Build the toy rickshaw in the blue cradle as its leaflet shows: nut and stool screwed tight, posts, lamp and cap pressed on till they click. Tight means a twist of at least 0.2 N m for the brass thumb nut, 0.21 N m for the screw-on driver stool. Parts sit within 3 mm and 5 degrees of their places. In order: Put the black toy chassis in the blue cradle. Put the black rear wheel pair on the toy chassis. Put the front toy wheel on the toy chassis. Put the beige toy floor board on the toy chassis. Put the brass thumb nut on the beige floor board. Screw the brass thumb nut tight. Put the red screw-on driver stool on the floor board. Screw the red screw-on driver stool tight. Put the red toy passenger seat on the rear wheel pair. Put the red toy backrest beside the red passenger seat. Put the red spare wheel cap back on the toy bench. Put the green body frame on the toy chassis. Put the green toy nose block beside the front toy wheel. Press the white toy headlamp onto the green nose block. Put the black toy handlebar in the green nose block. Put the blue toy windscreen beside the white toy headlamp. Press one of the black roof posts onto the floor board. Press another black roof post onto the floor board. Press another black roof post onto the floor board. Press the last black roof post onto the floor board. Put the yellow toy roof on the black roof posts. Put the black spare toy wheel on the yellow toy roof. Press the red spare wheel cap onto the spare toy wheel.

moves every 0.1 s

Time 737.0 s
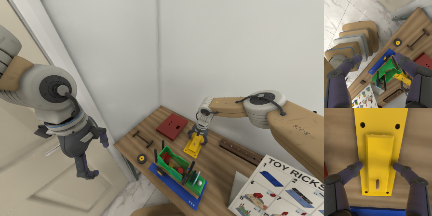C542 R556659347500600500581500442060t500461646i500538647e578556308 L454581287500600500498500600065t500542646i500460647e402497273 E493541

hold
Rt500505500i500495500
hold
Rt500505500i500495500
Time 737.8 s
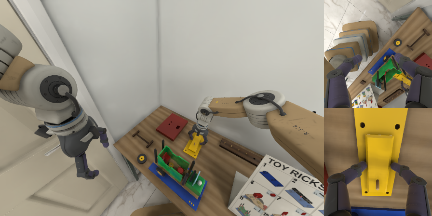C542 R556659347501600500581499442048t500469646i500534647e577556308 L454581287500600500498500600065t500542646i500460647e402497273 E493541

Rt500506498i500491498
Rt500520494i500472491
R500499499t500532487i500457480
Rt500535485i500453476
Rt500535484i500452475
hold
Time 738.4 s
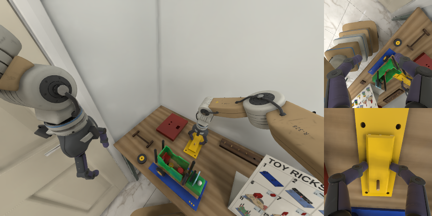C542 R556659347500600500581500442041t500473645i500530646e577556308 L454581287500600500498500600065t500542646i500460647e402497273 E493541

Ri500451475
R500494498t500534485
R500488498500501500500
R498479496500505500500
R495471494501510500500
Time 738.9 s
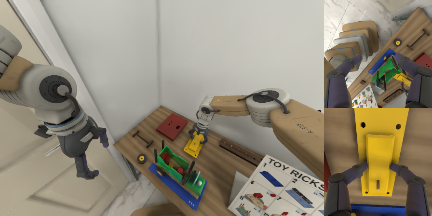C542 R556655347500600500580500440041t500473645i500530646e579553308 L454581287500600500498500600065t500542646i500460647e402497273 E493541

R489464488500520501500
R484460483500530501500
R480459479500537500500
R478458477500541500500e502480501
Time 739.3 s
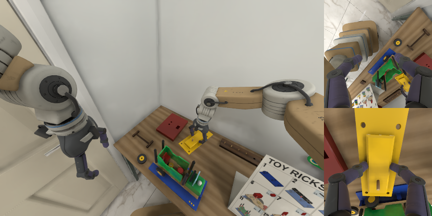C542 R550641341500600501552501415041t500473645i500530646e585545308 L454581287500600500498500600065t500542646i500460647e401497273 E493541

R476456476499543500500e495471501
R477457475499543500500e490463500
R477458475499543500500e486462499
R477458475499544500500e486462497
